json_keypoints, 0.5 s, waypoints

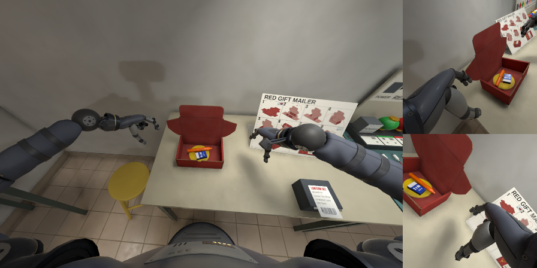R 446 -242 954, 0 0 -100, 98 20 0, 96, tips 15 -13 123, 24 106 124, 6 106 126, -10 40 66, -22 39 59. L 508 228 966, -5 -40 -92, -84 51 -17, 68, tips 15 -6 125, 24 -88 125, 7 -88 126, -10 -40 66, -22 -39 60. Base. Head 0 50. Camera 127 0 1425, 64 0 -77, 0 -100 0
{"right": {"points": [446.1, -242.4, 1073.7, 389.3, -254.0, 953.7, 503.0, -231.0, 953.8], "thumb": [14.9, -12.6, 122.8], "index": [23.6, 105.9, 124.2], "middle": [6.2, 105.9, 125.5], "ring": [-10.0, 40.5, 66.2], "little": [-21.7, 38.9, 59.4]}, "left": {"points": [514.9, 275.4, 1075.6, 471.5, 250.2, 958.2, 545.3, 205.5, 973.1], "thumb": [14.8, -5.7, 124.6], "index": [24.1, -88.3, 125.2], "middle": [6.7, -88.1, 125.6], "ring": [-9.6, -40.4, 65.9], "little": [-21.5, -38.7, 59.8]}, "base": [0.0, 0.0, 0.000], "head": [0.002, 0.874]}

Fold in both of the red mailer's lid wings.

{"right": {"points": [446.3, -242.3, 1067.1, 389.7, -253.8, 947.0, 503.4, -230.8, 947.2], "thumb": [15.0, -12.6, 123.4], "index": [23.4, 106.3, 124.2], "middle": [6.2, 106.1, 125.5], "ring": [-10.1, 40.6, 65.5], "little": [-21.4, 38.8, 59.3]}, "left": {"points": [514.8, 275.3, 1068.1, 471.4, 250.1, 950.7, 545.0, 205.5, 965.6], "thumb": [14.9, -5.8, 124.6], "index": [23.7, -88.8, 125.2], "middle": [6.8, -87.8, 125.5], "little": [-21.3, -38.6, 59.9]}, "base": [-0.1, 0.0, 0.000], "head": [0.003, 0.872]}
